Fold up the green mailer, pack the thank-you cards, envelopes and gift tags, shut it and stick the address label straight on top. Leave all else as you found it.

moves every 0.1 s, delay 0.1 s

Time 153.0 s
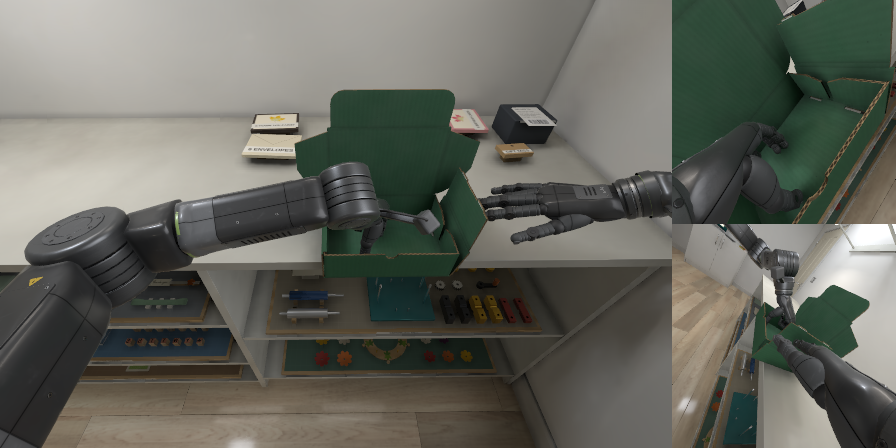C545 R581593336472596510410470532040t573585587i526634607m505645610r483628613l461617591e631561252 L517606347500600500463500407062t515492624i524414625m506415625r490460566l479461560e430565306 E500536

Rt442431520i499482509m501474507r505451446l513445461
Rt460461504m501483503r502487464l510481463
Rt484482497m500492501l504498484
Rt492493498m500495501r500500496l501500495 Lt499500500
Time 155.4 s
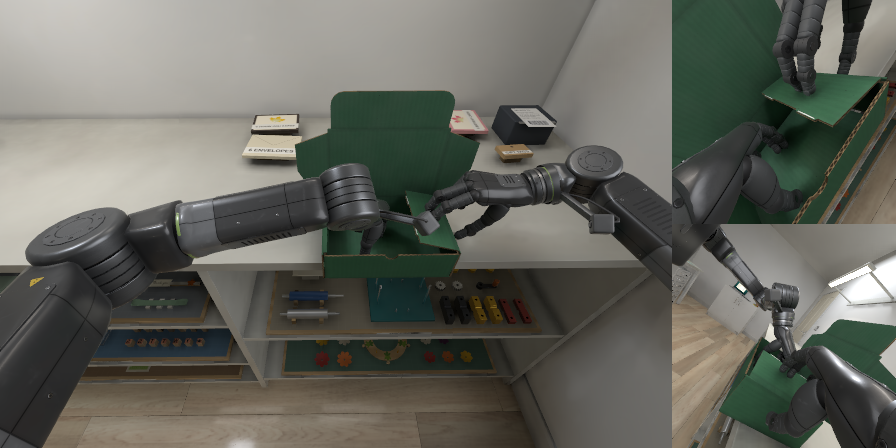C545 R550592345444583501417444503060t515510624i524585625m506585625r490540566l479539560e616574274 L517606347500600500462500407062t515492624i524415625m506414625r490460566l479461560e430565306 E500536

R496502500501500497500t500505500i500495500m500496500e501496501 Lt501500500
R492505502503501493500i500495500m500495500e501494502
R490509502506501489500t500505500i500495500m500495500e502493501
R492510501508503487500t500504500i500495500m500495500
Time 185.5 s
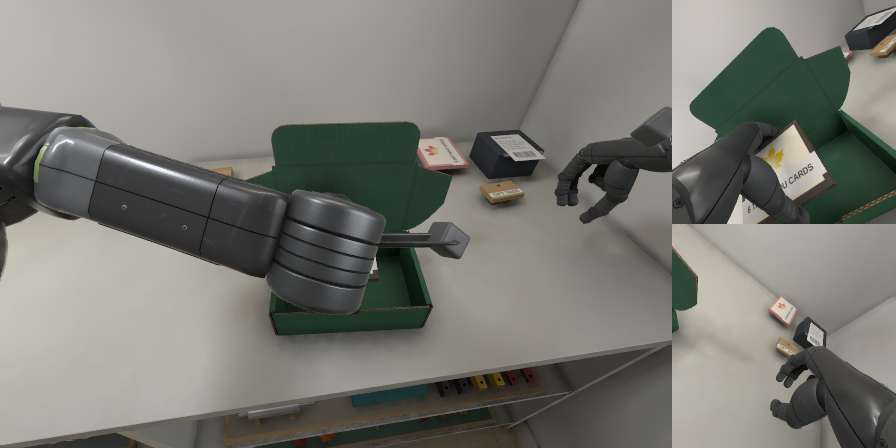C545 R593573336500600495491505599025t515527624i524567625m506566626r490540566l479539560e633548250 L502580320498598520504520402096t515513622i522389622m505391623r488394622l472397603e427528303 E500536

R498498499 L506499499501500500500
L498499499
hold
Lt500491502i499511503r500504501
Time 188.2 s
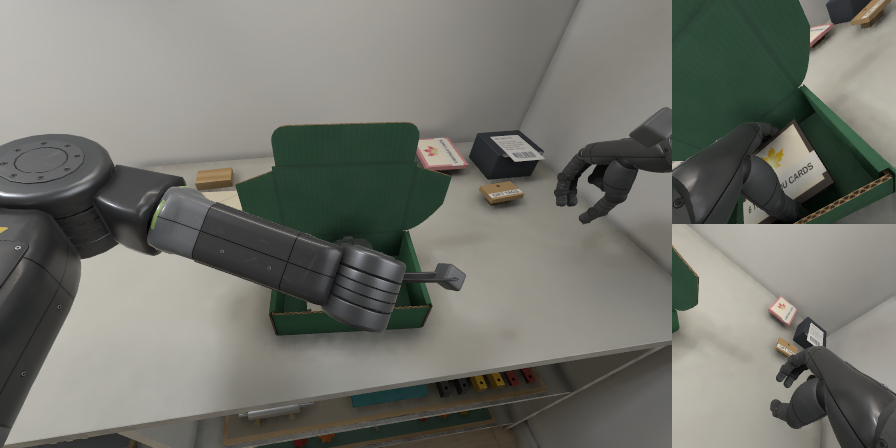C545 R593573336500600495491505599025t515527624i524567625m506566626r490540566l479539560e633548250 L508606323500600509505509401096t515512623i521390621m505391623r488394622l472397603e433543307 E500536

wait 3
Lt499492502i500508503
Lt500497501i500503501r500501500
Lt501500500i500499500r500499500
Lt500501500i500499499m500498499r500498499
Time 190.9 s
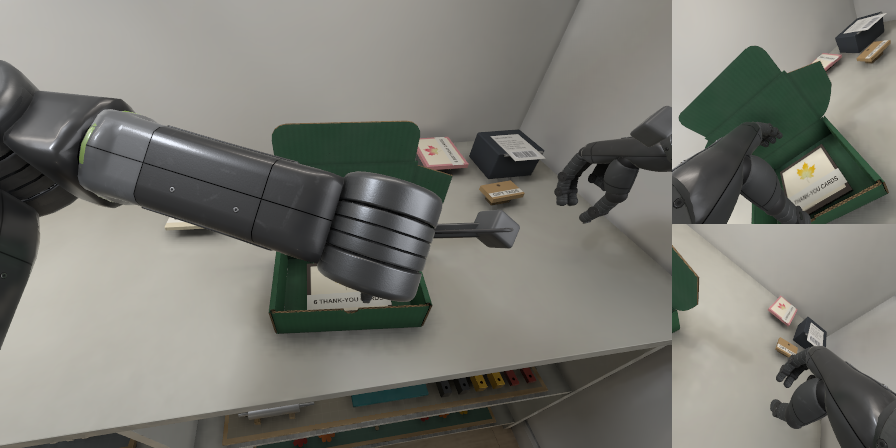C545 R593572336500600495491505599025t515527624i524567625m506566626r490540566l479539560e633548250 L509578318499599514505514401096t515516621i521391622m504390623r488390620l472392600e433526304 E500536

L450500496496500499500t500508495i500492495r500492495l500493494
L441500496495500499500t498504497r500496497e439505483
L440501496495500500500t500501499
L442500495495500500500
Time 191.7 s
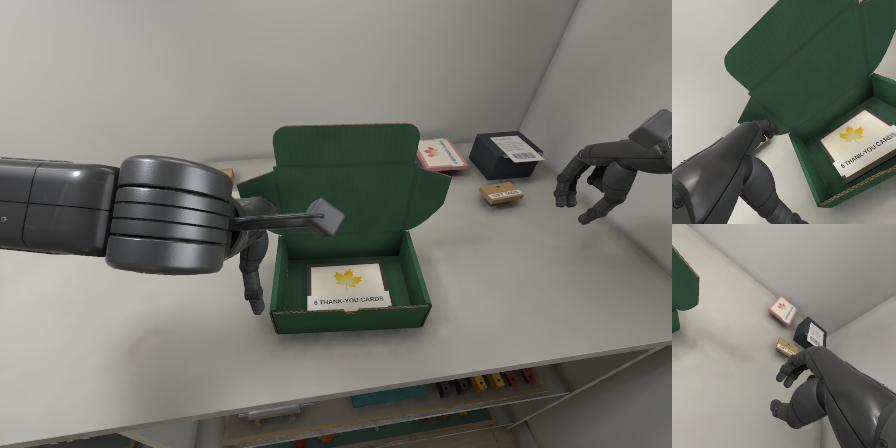C545 R593573336500600495491505599025t515527624i524567625m506566626r490540566l479539560e633548250 L472579316500600503505503400096t515525616i521381616m504380617r488380614l472384593e393533289 E500536

L443502500e453515449
L443501504e459517447
L450502514501499500500e471515457
L464502531e486508478
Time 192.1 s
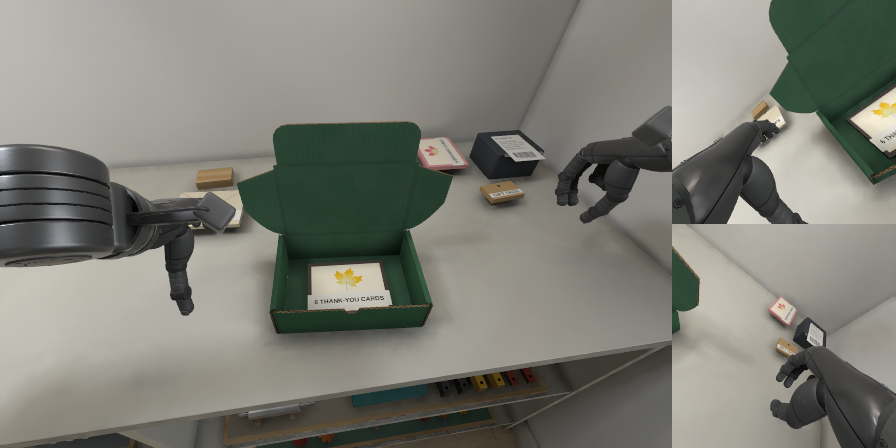C545 R593573336500600495491505599025t515527624i524567625m506566626r490540566l479539560e633548250 L448580317500600500505500400096t515525616i521381616m504380617r488380614l472384593e372540266 E500536

L479501545e500504501
L487500554
L490499555
L490500556
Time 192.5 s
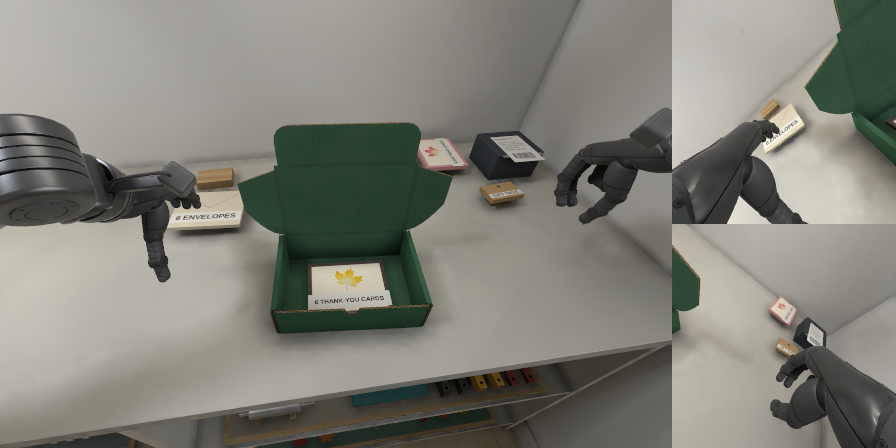C545 R593573336500600495491505599025t515527624i524567625m506566626r490540566l479539560e633548250 L440581332500600500506500400096t515525616i521381616m504380617r488380614l472384593e372541267 E500536

L490499555500500500500
L490499556e519496526
L491499553
L492499548
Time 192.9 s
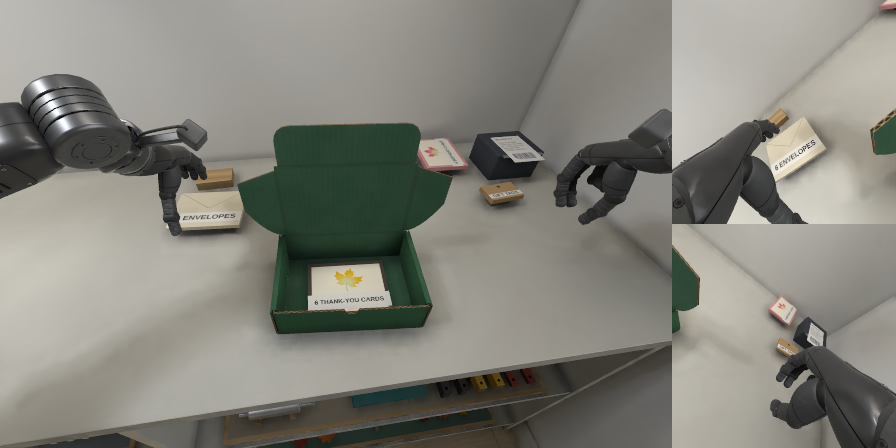C545 R593573336500600495491505599025t515527624i524567625m506566626r490540566l479539560e633548250 L436581353500600499506499400096t515525616i521381616m504380617r488380614l472384593e378541276 E500536

L494502536
L497505519
L500506505
L501503500
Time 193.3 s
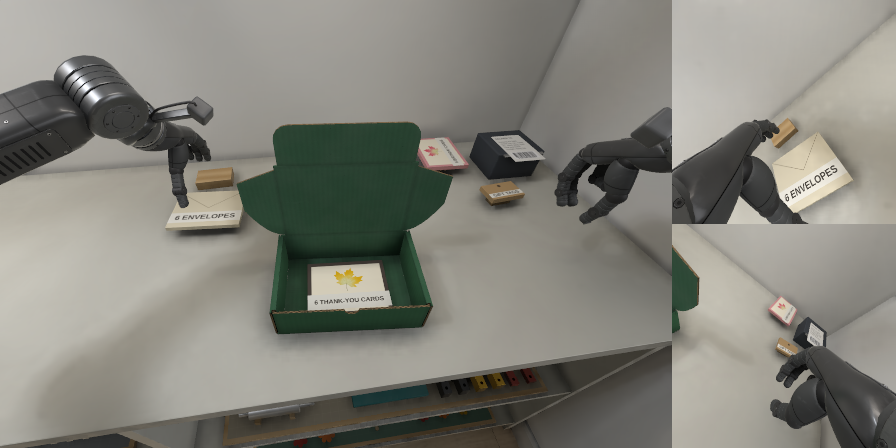C545 R593573336500600495491505599025t515527624i524567625m506566626r490540566l479539560e633548249 L433582367500600499506499400096t515525616i521381616m504380617r488380614l472384593e384541282 E500536

L501500499
hold
hold
hold
hold
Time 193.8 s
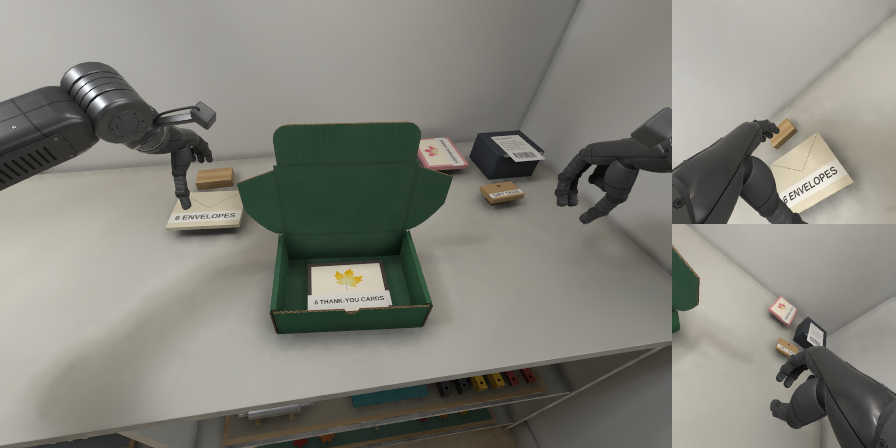C545 R593573336500600495491505599025t515527624i524567625m506566626r490540566l479539560e633548249 L434583368500600500506500400096t515525616i521381616m504380617r488380614l472384593e384542282 E500536

L500499499
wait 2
L499514503
L499528506
L499538507
L499534506
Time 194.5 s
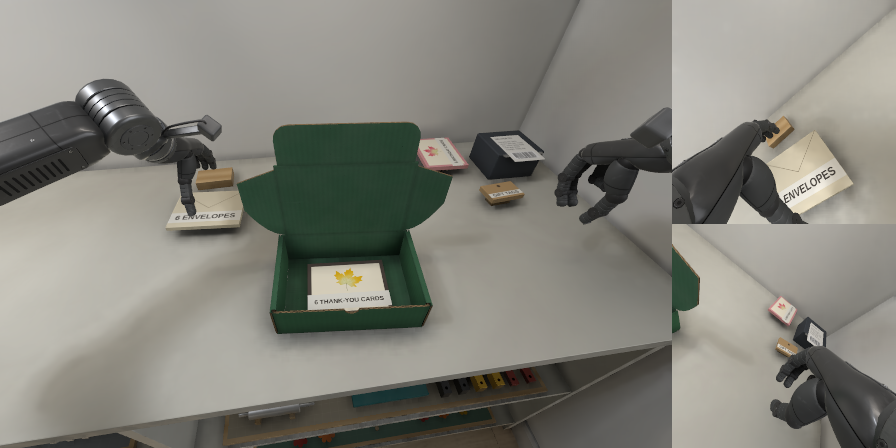C545 R593573336500600495491505599025t515527624i524567625m506566626r490540566l479539560e633548250 L434590369500600500506500400096t515525616i521381616m504380617r488380614l472384593e384544283 E500536

L499530503e502509503
L499526501
L499521499
L499517499
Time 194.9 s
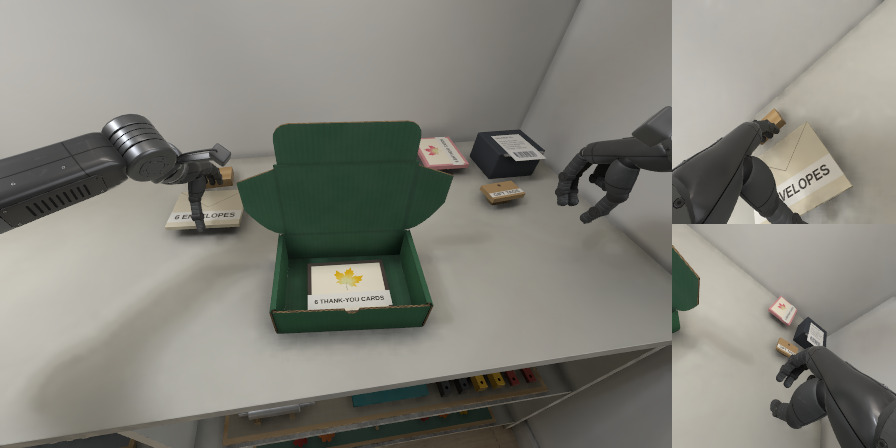C545 R593572336500600495491505599025t515527624i524567625m506566626r490540566l479539560e633548249 L433602371500600500506500400096t515525616i521381616m504380617r488380614l472384593e385548284 E500536

L499510499
hold
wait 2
Lt500495503i500505504m500506504r500505504l500504504
Lt500489507i500511507m500511507r500511507l500509507
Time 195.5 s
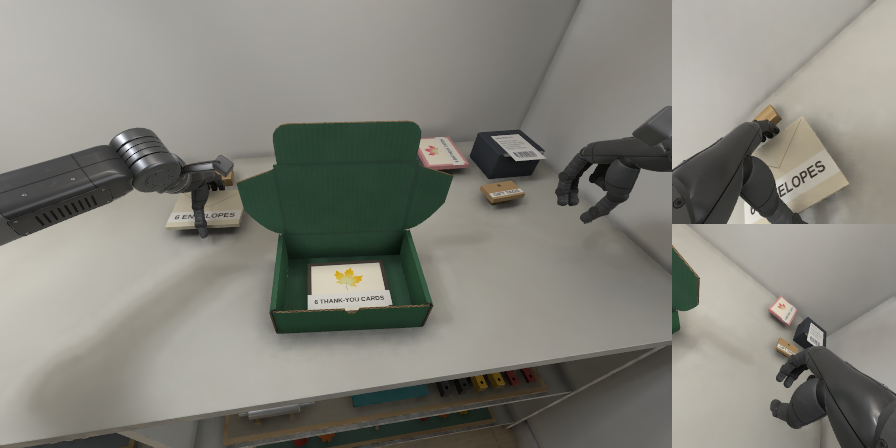C545 R593572336500600495491505599025t515527624i524567625m506566626r490540566l479539560e633548249 L433605371500600500506500400096t515525616i521381616m504380617r488380614l472384593e385550284 E500536

Lt500489506i500513507m500512507r500512507l500511508
Lt500493503i500508504m500506503r500506503l500509506
Lt500506495i500501500m500505502r500505502
Lt500496502i500505502m501500500r500505501l500503502
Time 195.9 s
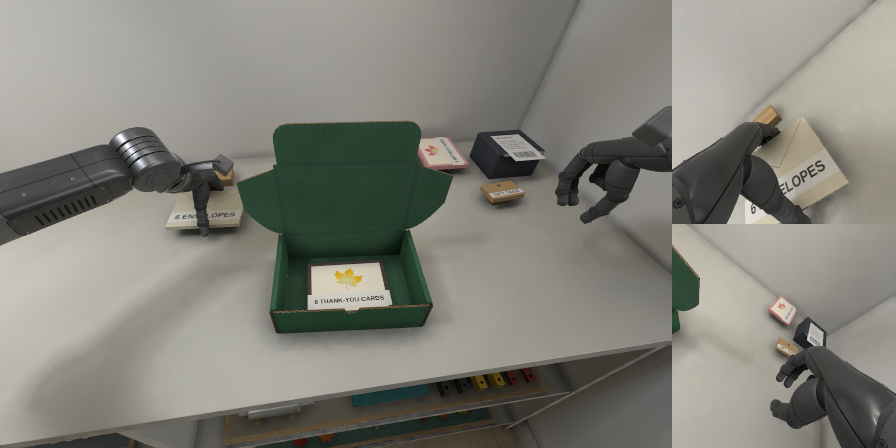C545 R593572336500600495491505599025t515527624i524567625m506566626r490540566l479539560e633548249 L433605371500600500506500400096t515519620i521389622m504392624r488392621l472396602e385550284 E500536

Lt500486505i500506502m500501500
Li500506502r500501500
Lt501485505i500507502r500502501
Li500508503m500501500r500504501
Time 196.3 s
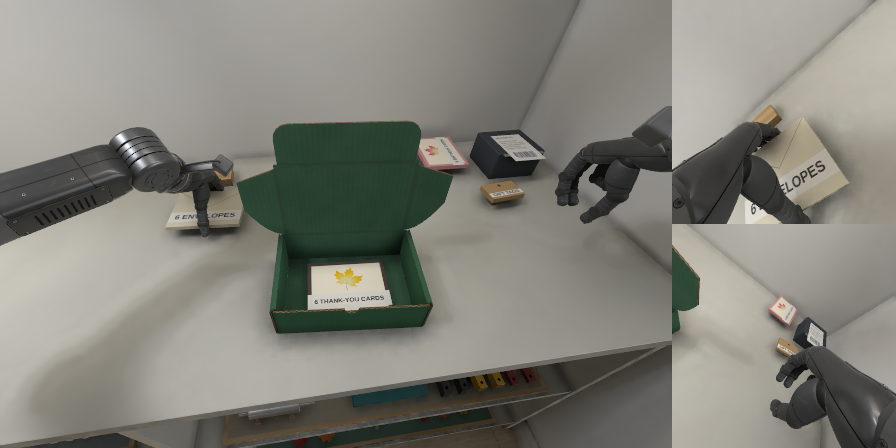C545 R593572336500600495491505599025t515527624i524567625m506566626r490540566l479539560e633548250 L433605371500600500506500400096t515517621i521390622m504394624r488394621l472398603e385550284 E500536

Lt500487504i500509503
Lr500504501
hold
Lt500484504i500509503m500501500r500504501
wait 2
L500490499t500485504i499511503m500502500r500506501
L500480499
L501466494
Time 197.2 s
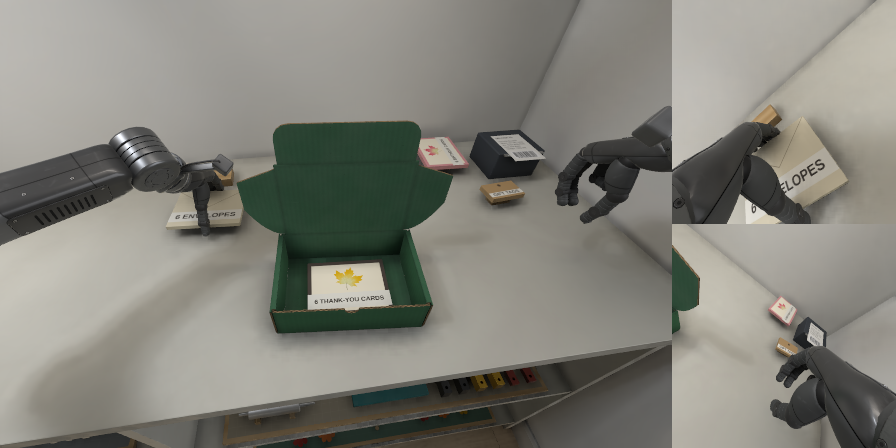C545 R593572336500600495491505599025t515527624i524567625m506566626r490540566l479539560e633548250 L433605371500600500506500400096t515515622i521391622m504394624r487394621l472398603e385550284 E500536

L502459487
L504456477t498486504m500502501r501506502
L505460469e490483487
L507467459i500509503e487483482
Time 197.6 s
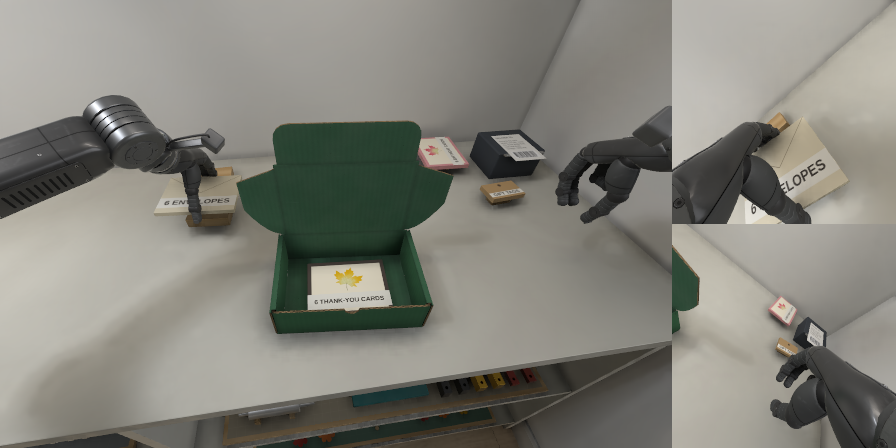C545 R593572336500600495491505599025t515527624i524567625m506566626r490540566l479539560e633548249 L434591366500600500506500400096t515517621i521392622m504395624r487395621l472398603e383545281 E500536

L507475453m500501500r501504501
L509484447
L509492444500500500500
L510496443
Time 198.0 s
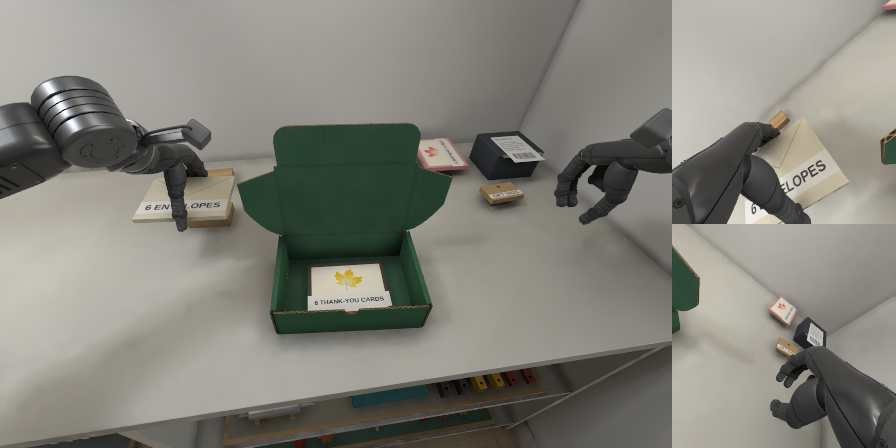C545 R593573336500600495491505599025t515527624i524567625m506566626r490540566l479539560e633548250 L437581350500600501506501400096t515517621i521392622m504395625r488395622l472398603e377541274 E500536

L510497443500501500500
L510496443500501500500
L513496445501501500500e491497484
L525497461502500500500e503492505
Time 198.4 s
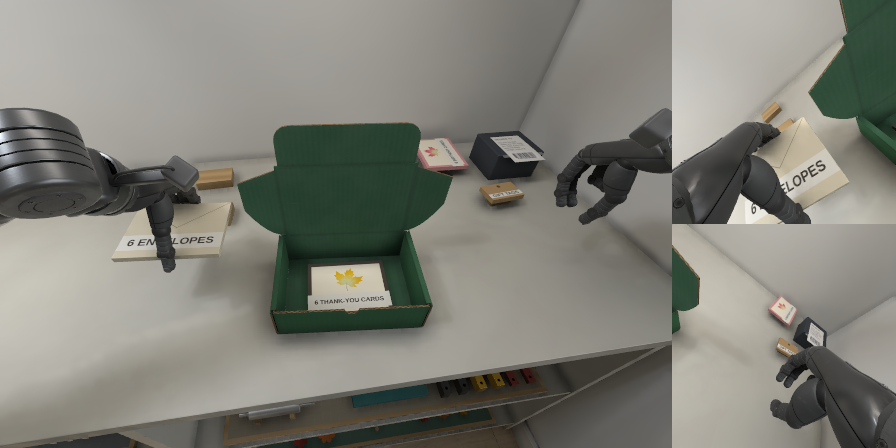C545 R593573336500600495491505599025t515527624i524567625m506566626r490540566l479539560e633548250 L441580329500600502505502400096t515517621i521392622m504395625r488394622l472398603e372542266 E500536

L539499479503500500500e520486529
L551500494503500500500
L556500500504501500500
L558499503505501500500
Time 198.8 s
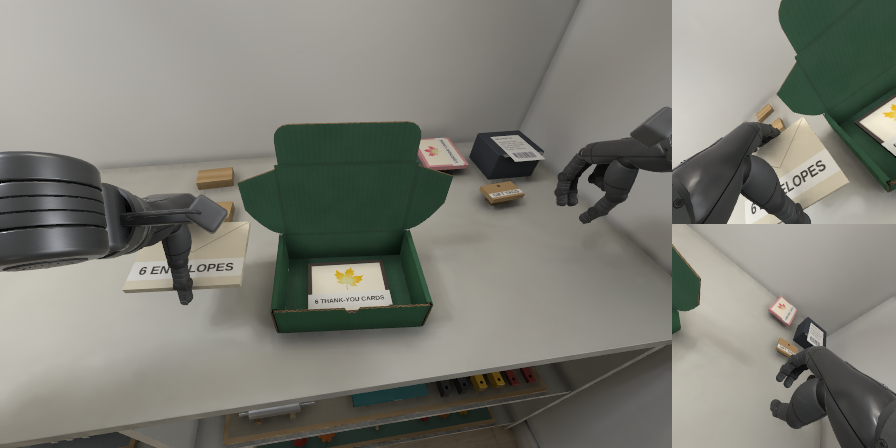C545 R593572336500600495491505599025t515527624i524567625m506566626r490540566l479539560e633548250 L453579318500600506505506400096t515517621i521392622m504395625r488394622l472398603e377537273 E500536

L558499502505501500500
L557500501505500500500e559488544
L556499501505500500500
L556499501506500500500
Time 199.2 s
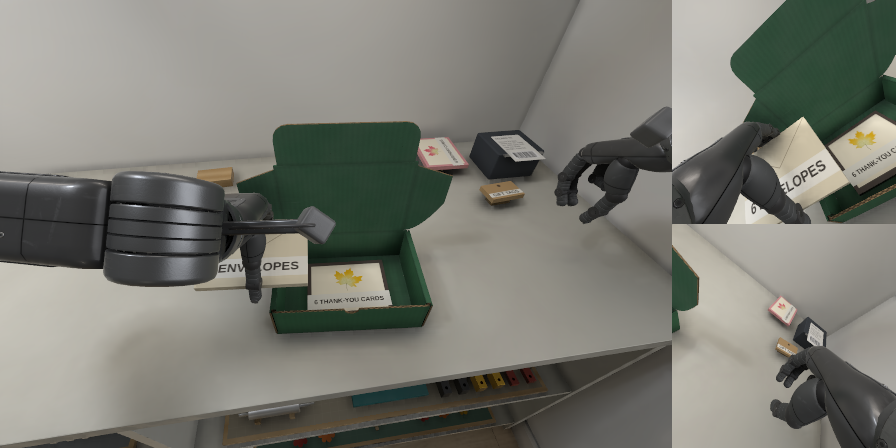C545 R593573336500600495491505599025t515527624i524567625m506566626r490540566l479539560e633548250 L475580319499599512504512401096t515517621i521392622m504395625r488394622l472398603e397533292 E500536

L556500501506500500500
L555500502505500500500e562496521
L552499502505501500500e557496515
L534498501t500485504r500505501e539496507
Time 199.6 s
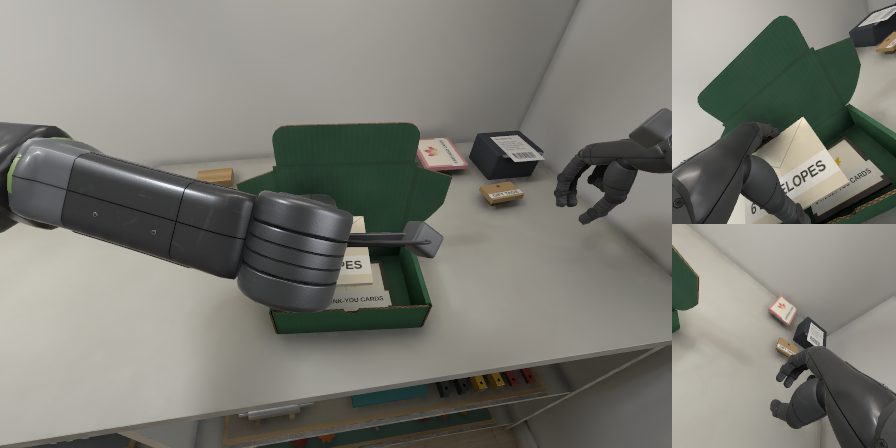C545 R593573336500600495491505599025t515527624i524567625m506566626r490540566l479539560e633548250 L500580321499598520504520402096t515517621i521392622m504395625r488394622l472398603e427530304 E500536

L514499499
hold
hold
hold
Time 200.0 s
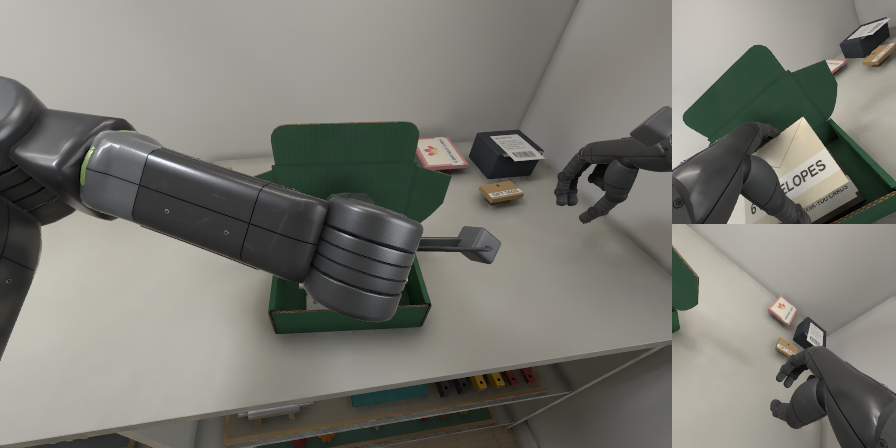C545 R593573336500600495491505599025t515527624i524567625m506566626r490540566l479539560e632548250 L506580321499597522504522403096t515517621i521392622m504395625r487395622l472398603e431530305 E500536

hold
L499502502502500500500
L499506505503500500500
L498511506
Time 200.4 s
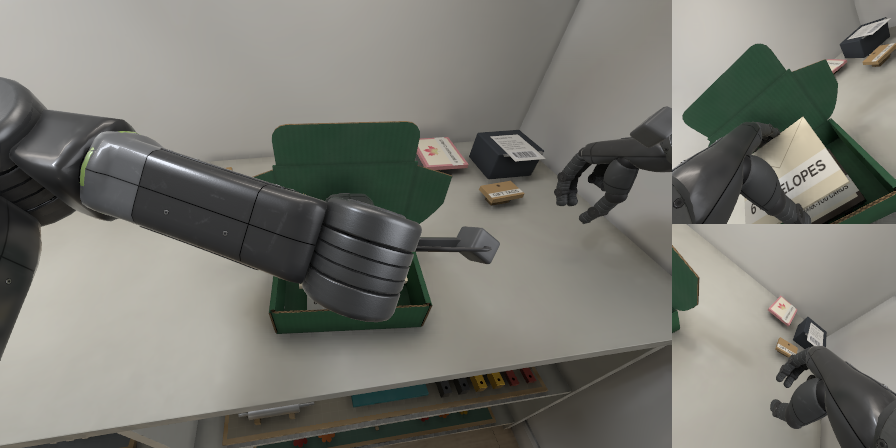C545 R593573336500600495491505599025t515527624i524567625m506566626r490540566l479539560e632548250 L506580321499597523504523403096t515517621i521392622m504395625r487395622l472398603e431530305 E500536

L499512505
L499514503
L499516500
L499519499497499500500
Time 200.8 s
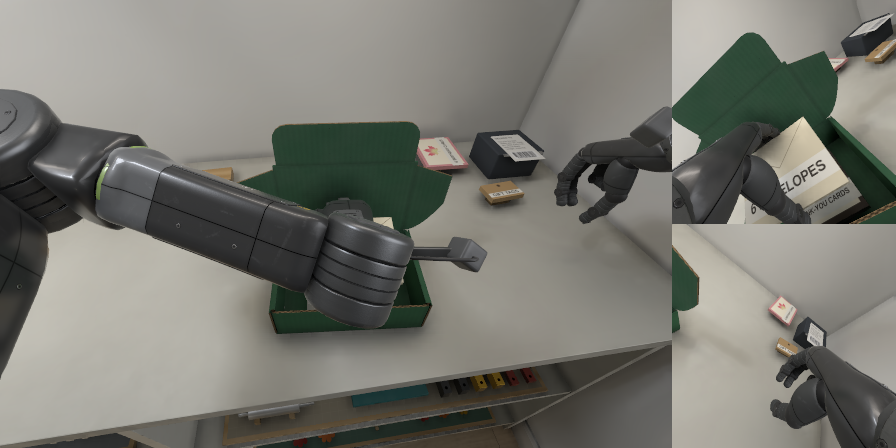C545 R593573336500600495491505599025t515527624i524567625m506566626r490540566l479539560e633548250 L506585324499597524504525403096t515517621i521392622m504395625r487395622l472398603e431533306 E500536

L499521499494499499500
L499522499492500499500t498486504m501502501r500506502e497513502
L499522499492500499500e498510501
L499523499492500500500
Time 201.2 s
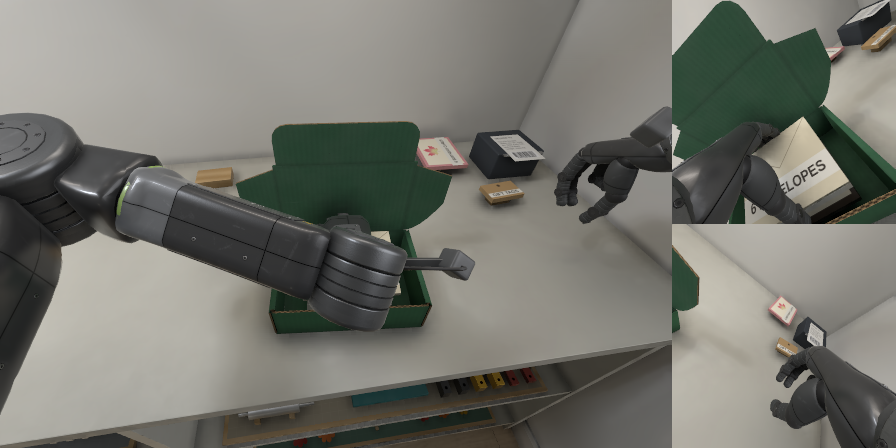C545 R593573336500600495491505599025t515527624i524567625m506566626r490540566l479539560e633548250 L506593323499598518504518402096t515517621i521392622m504395625r487395622l472398603e431538306 E500536

L499522499493500500500i501509503m500501500r501504501
L499519498495500500500
L499513499
L499507499
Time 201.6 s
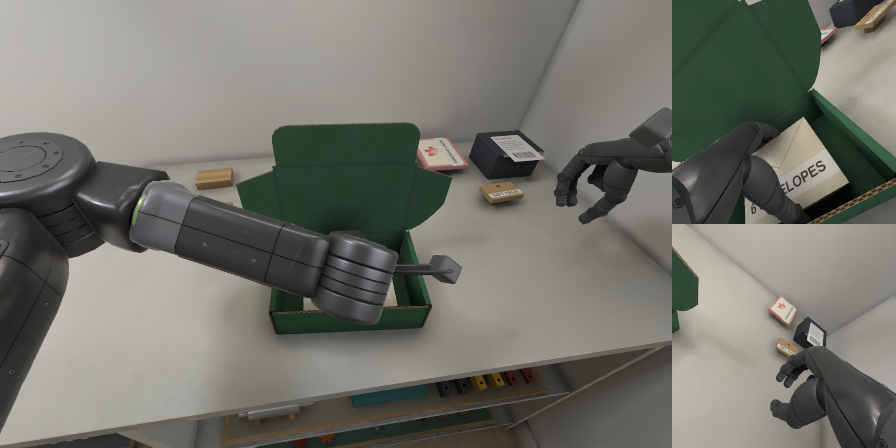C545 R593573336500600495491505599025t515527624i524567625m506566626r490540566l479539560e633548250 L506602323499600509504509401096t514517621i522392623m504395625r488394622l472398603e430543307 E500536

hold
hold
hold
Lt500493502i500505501m500501500r500502501
Lt500501500i500501500m500501500r500501500
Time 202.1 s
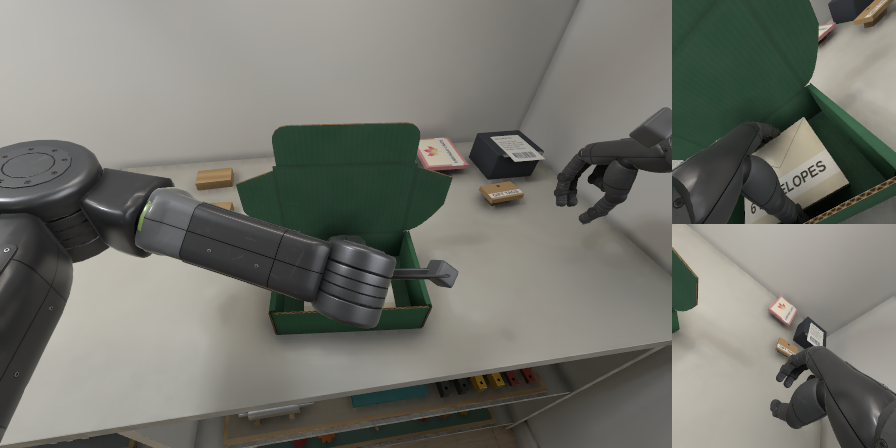C545 R593573336500600495491505599025t515527624i524567625m506566626r490540566l479539560e633548250 L506604323499600509505509400096t514517621i522392623m504395625r488394622l472398603e430544307 E500536

Li500499499m500499500r500499500l500499499
L499498499t500502499i500498500m500498500r500499499l500498499
Lt500502499i500498499m500497499r500498499l500497498
Lt500502498i500498499m500497499r500498498
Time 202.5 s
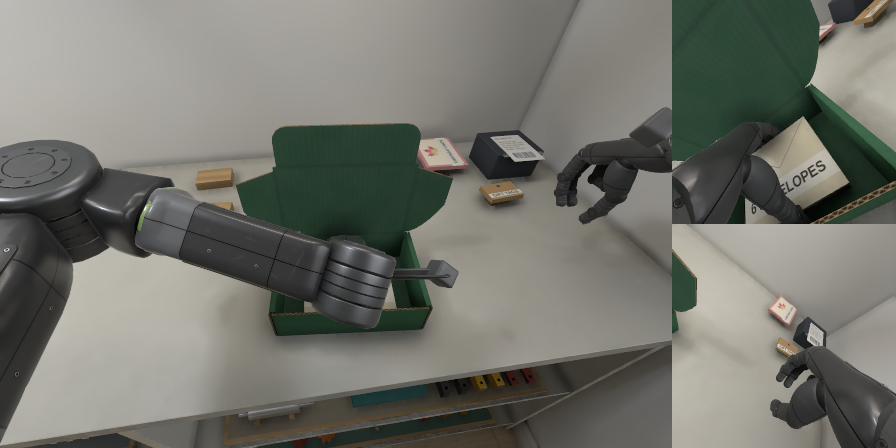C545 R593573336500600495491505599025t515527624i524567625m506566626r490540566l479539560e633548250 L506604323499600509505509400096t515519620i522389622m504394625r488392621l472396602e430544307 E500536

Lt499503498m500496499r500498499
Lm500496498
Lt500504497i500501500m500495498
Lt501505497i500502501
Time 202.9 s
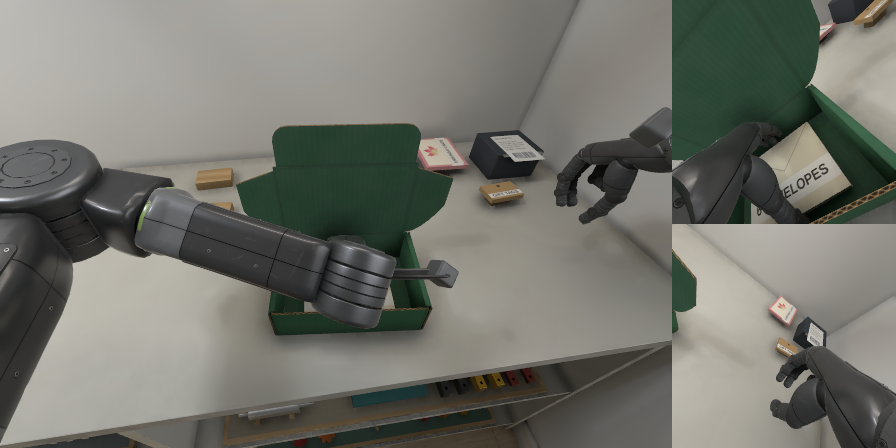C545 R593573336500600495491505599025t515527624i524567625m506566626r490540566l479539560e633548250 L506604323499600509505509400096t514519620i522388621m504394625r488390620l472395601e430544307 E500536

Lt503506497i500502501m500494498
L499498499t501501499i499501500m500495498r500498499l500496497
L499496499t501495502i499503501m500497499
L500494499501500500500t500490503i499505501m500499499l500497498
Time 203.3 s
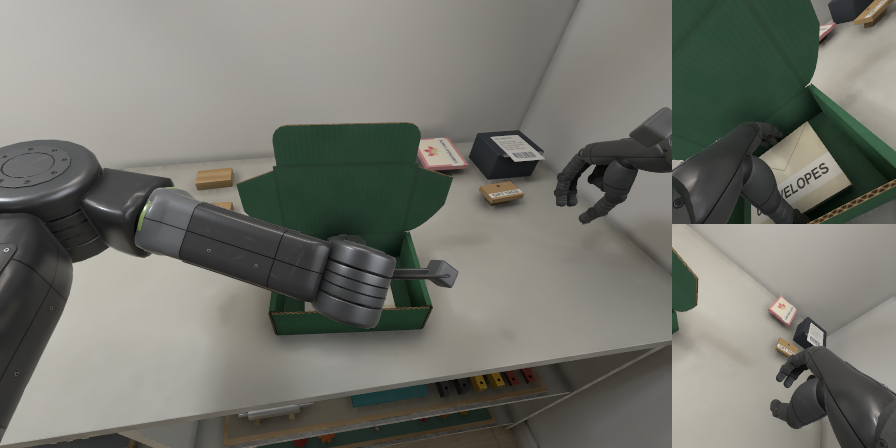C545 R593573336500600495491505599025t515527624i524567625m506566626r490540566l479539560e633548250 L506604323499600509505509400096t515517619i521390621m504393624r488389619l472393600e430544307 E500536

L499489499502500500500
L499484499503500500500
L499477499505500500500t500507499i500495499m500496500
L500473499507500500500t500509498i500494499
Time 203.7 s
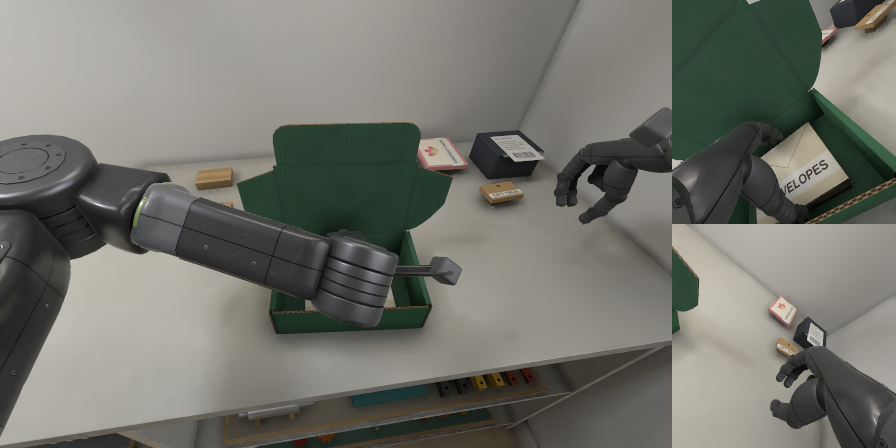C545 R593573336500600495491505599025t515527624i524567625m506566626r490540566l479539560e633548250 L506600323499599511505511401096t515509622i521395622m504392623r488388619l472391599e430543307 E500536

L500469498508500500500e504479498
L499466498507500500500m499498499
L499463494503500500500
L500463486496501500500e498478495
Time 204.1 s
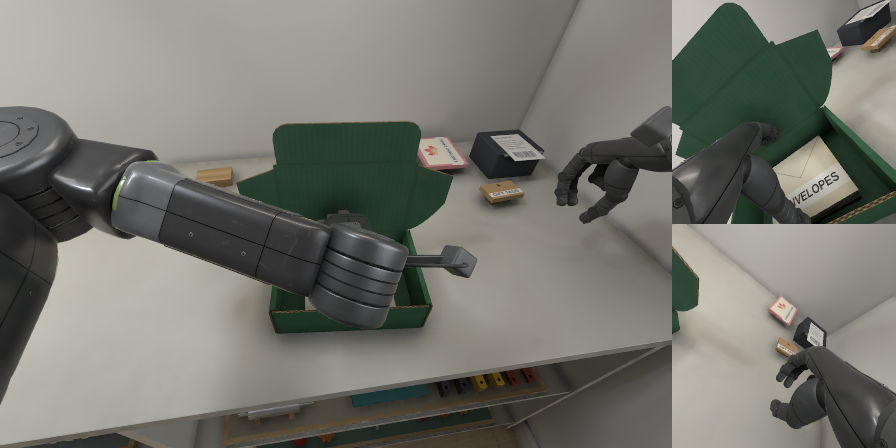C545 R593572336500600495491505599025t515527624i524567625m506566626r490540566l479539560e633548250 L506587323499598521505521402096t515517620i521389621m504388623r488388619l472391599e431533305 E500536

L500470483492501500500e499477494
L499483488
hold
hold
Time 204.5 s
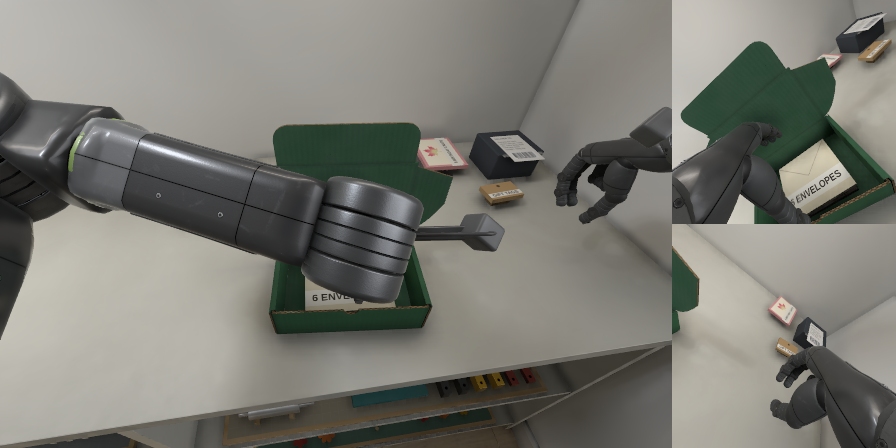C545 R593573336500600495491505599025t515527624i524567625m506566626r490540566l479539560e633548250 L506578318500599514504514401096t515518620i521389621m504388622r488388619l472391599e430528304 E500536

hold
hold
hold
hold
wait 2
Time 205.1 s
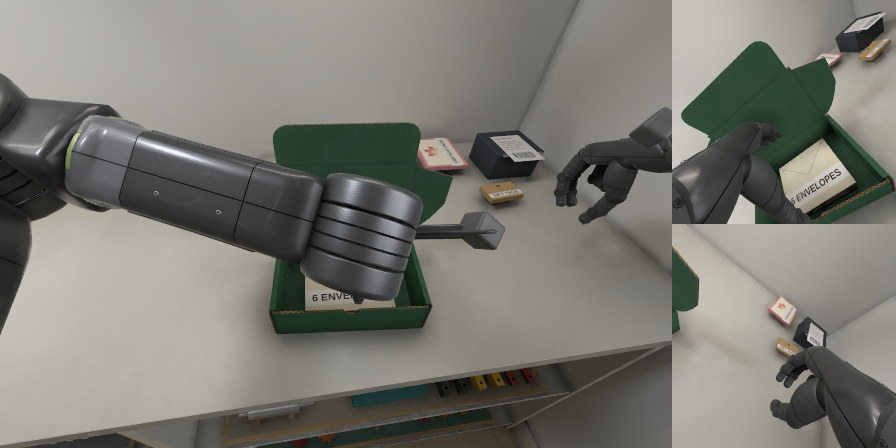C545 R593573336500600495491505599025t515527624i524567625m506566626r490540566l479539560e633548250 L506579318499599514504514401096t515518620i521389621m504388622r488388619l472391599e430528304 E500536

R499502515500499500500t500495500i500505500m500506500 L479499498498501500500
R500505531501497500500t500489500i500511500m500512500 L459499497495502500500
R499507542501496500500t500484500i500516500m500516500 L444499496493503500500e438506483
R498506542502496500500t500483500i500517500m500517500 L443499496493504499500e437505476
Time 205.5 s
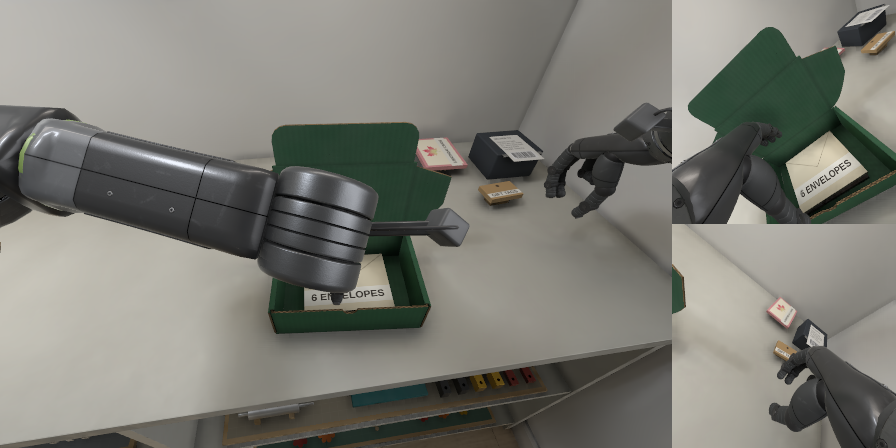C545 R593574344500600495488505599041t515519625i524575625m506575626r490540566l479539560e631548254 L497579318499599510502510401096t515518620i521389621m504388622r488388619l472391599e422529303 E500536

R500507541502497500500t500486500i500513500m500513500 L445498495493504500500
R501507541502497500500 L446498495493504500500
R501507541502497500500 L447498495495504500500
R501507542502496500500 L446497496498505500500
